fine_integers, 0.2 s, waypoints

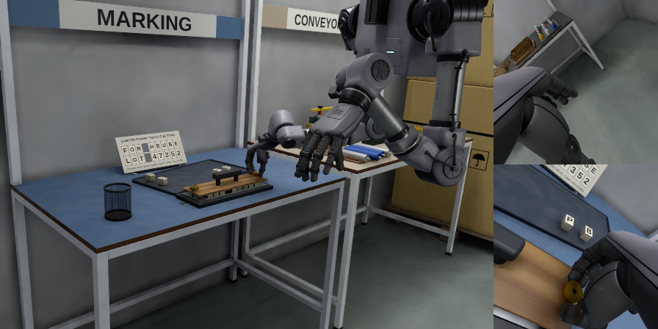R 309 -355 54, -1 0 -100, 40 -92 0, 30, tips 15 24 124, 23 70 125, 5 70 125, -12 42 56, -28 40 51. L 380 331 260, 0 0 -100, -91 -42 0, 96, tips 15 12 123, 26 -105 124, 5 -106 125, -16 -106 122, -40 -102 103. Base. Camera 773 1148 501, -26 -93 -26, -96 26 5
30906,-35507,5372,-30759,-6382,117,3046,1465,2408,12376,2250,6954,12516,500,6955,12514,-1172,4226,5555,-2762,3959,5121,37976,33083,26024,-26459,16862,-40,9600,1502,1201,12308,2592,-10544,12443,500,-10621,12530,-1612,-10634,12168,-3973,-10203,10318,0,0,0

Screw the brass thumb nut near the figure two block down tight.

30786,-35498,5459,-28110,-13998,-13,3206,1474,2278,12392,2221,7041,12512,500,7039,12510,-1172,4126,5955,-2762,3859,5421,37994,33048,26030,-26378,17061,66,9600,1500,1194,12310,2591,-10540,12445,500,-10616,12531,-1612,-10633,12168,-3972,-10201,10319,-16,-3,-2
